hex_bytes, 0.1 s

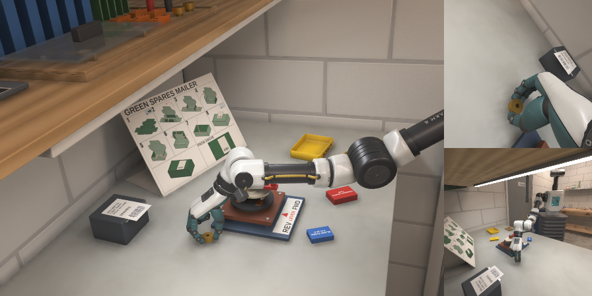R -97 744 970, 0 100 0, -99 0 -15, 23, tips 15 26 124, 24 64 125, 6 64 125, -10 43 56, -22 42 51. Base. Camera 1620, -4 45 89, 100 8 0

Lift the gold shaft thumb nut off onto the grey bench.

8048077F1800800800B1E7FE7DC80280481E80280081E804800800800800800800800800800
